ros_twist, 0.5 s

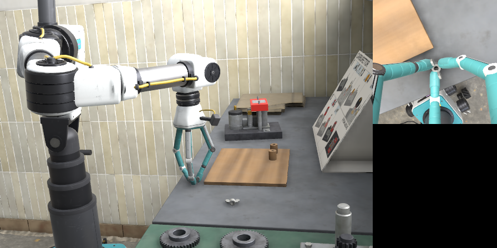R 453 -290 12, 0 0 -100, -90 -43 0, 8, tips 0 -9 199, 10 6 199, -10 6 199. Base. Camera 555 -1408 468, -10 96 -26, 99 8 -7

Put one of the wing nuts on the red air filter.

twist: {linear: {x: -0.001, y: 0.001, z: 0.060}, angular: {x: 0.00, y: 0.00, z: 0.00}}
gripper: {position: 0.000}
thumb: {thumb_x: 0.000, thumb_y: 0.000, thumb_z: 0.000}
index: {index_x: 0.000, index_y: 0.000, index_z: 0.000}
middle: {middle_x: 0.000, middle_y: 0.000, middle_z: 0.000}
cmd_vel: {linear: {x: 0.000, y: 0.000}, angular: {z: 0.000}}
